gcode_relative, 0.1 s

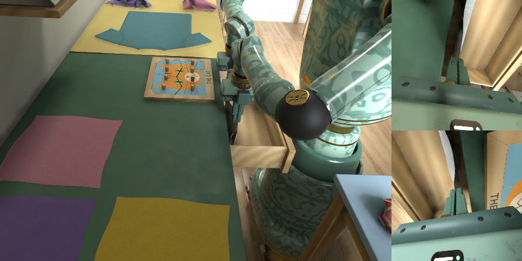R 369 -95 771, 1 0 -100, 100 -5 0, 2. L 377 74 771, 0 1 -100, -100 4 0, 2. Base. Camera 577 760 1307, -9 -76 -65, -100 7 5

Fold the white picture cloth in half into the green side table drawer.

T1 G91 G1 X-4.5 Y-0.1 Z-4.3 A0.0 B0.0 C0.0 S0.6
T2 G91 G1 X-4.8 Y-0.1 Z-5.2 A0.0 B0.0 C0.0 S2.4
